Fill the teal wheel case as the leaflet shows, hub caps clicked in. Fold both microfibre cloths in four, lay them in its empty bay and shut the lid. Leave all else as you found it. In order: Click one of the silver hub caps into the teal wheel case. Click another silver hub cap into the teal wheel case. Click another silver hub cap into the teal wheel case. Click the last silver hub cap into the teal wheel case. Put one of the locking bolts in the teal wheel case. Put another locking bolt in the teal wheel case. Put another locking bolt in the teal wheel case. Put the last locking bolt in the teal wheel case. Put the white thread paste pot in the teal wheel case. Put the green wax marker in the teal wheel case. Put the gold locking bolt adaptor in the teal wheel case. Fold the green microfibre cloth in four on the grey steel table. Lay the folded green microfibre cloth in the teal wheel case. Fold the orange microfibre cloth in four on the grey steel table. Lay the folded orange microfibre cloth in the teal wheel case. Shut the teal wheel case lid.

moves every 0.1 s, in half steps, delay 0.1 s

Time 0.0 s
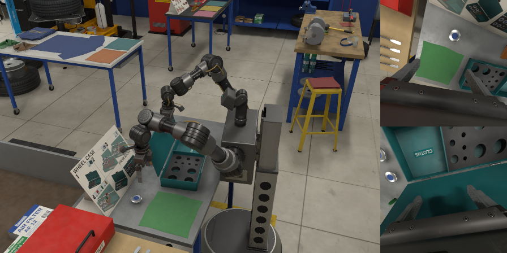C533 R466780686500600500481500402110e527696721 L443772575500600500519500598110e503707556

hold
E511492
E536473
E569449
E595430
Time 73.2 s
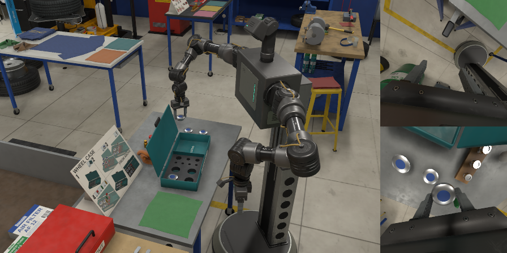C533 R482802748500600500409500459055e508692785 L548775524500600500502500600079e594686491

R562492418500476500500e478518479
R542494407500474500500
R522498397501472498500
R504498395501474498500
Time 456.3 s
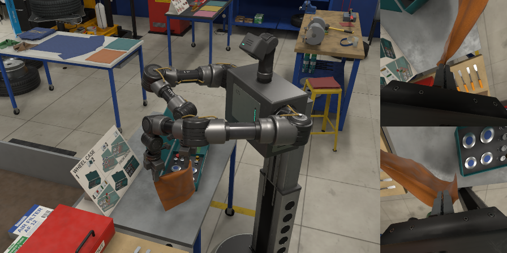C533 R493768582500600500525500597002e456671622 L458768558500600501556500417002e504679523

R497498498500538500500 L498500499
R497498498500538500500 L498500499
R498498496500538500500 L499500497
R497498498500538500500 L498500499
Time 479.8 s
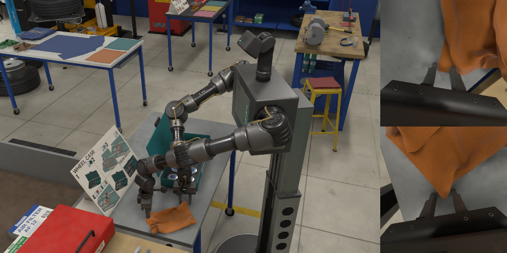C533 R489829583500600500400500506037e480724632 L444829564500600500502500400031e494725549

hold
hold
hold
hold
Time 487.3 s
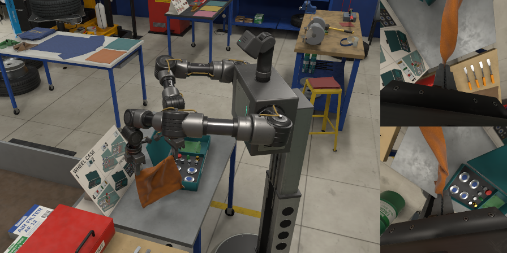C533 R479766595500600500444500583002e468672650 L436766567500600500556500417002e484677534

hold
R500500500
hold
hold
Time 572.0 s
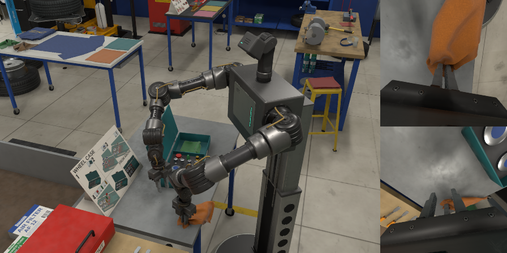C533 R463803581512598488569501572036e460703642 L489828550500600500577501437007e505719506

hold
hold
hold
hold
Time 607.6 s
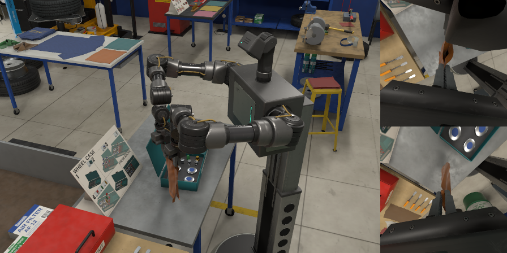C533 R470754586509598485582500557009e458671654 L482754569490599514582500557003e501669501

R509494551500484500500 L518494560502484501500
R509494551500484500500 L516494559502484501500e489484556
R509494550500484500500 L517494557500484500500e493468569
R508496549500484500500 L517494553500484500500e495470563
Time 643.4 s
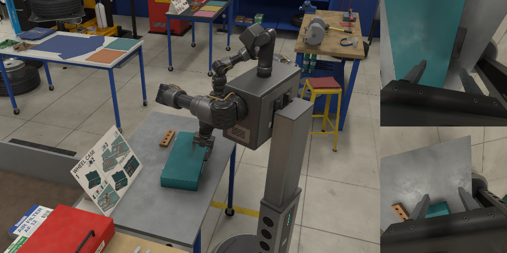C533 R541788744500600499595500469070e592688752 L509798644485599505596516476081e468699632

L447462447495508486500
L445466446496510488500
L442476443497510492500
L441484441497510495503
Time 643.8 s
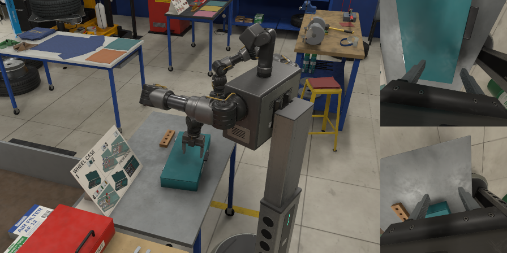C533 R541788744500600499595500469070e592688752 L498790633494600502595506469085e452691614

L441488441498510497500e460478408
L438488441499508498500
L440488440499508498500
L439488438499510498503
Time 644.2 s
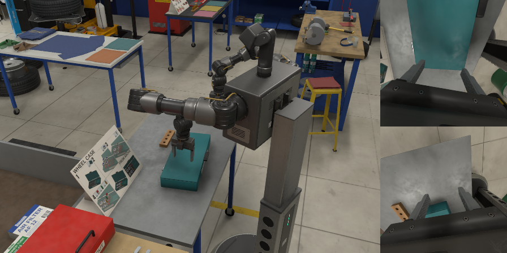C533 R541788744500600499595500469070e592688752 L485787621497600501593503463088e442686594

L438490441499510498500
L438490441499510498500
L438488441499510498500e491496386
L441488441499510498503e499500388
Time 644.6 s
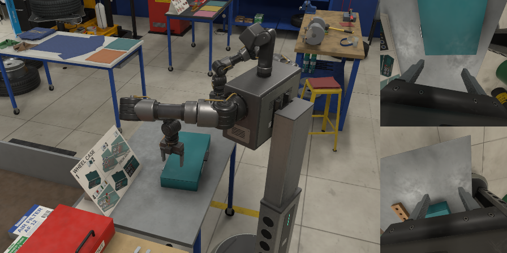C533 R541788744500600499595500469070e592688752 L472785608499600501590501456091e437684571

L444490444499508498500e504502399
L447490449499508498500e508496418
L459492460
L473496472498504501500
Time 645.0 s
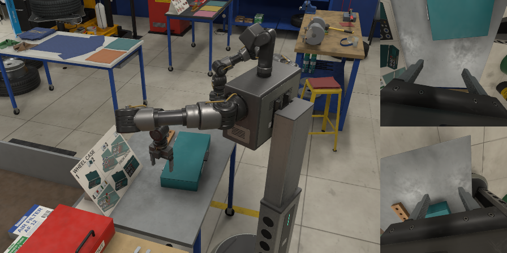C533 R541788744500600499595500469070e592688752 L460783597501600500587500450094e437683549

L485498486
hold
L500500500500500500500
L500500500
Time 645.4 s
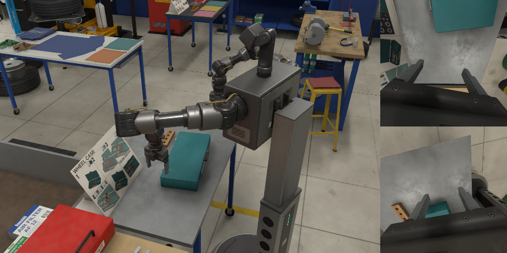C533 R541788744500600499595500469070e592688752 L456782593500600500586500449094e438683544

hold
hold
hold
hold
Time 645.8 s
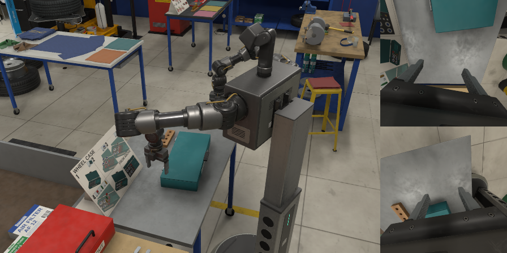C533 R541788744500600499595500469070e592688752 L456782593500600500586500448094e438683544

hold
hold
hold
hold
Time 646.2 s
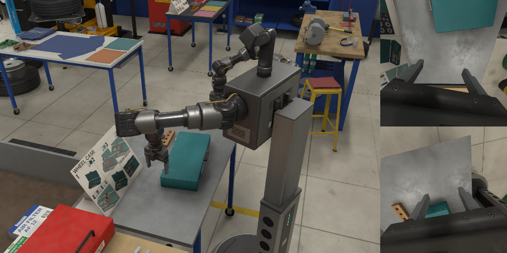C533 R541788744500600499595500469070e592688752 L456782593500600500586500448094e438683544

hold
hold
hold
hold
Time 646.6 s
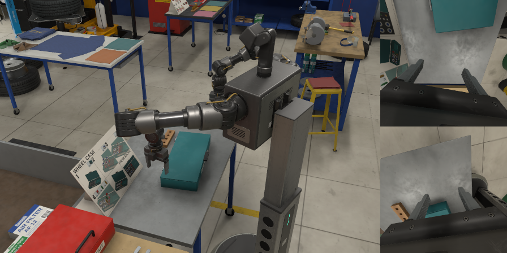C533 R541788744500600499595500469070e592688752 L456782593500600500586500448094e438683544

done
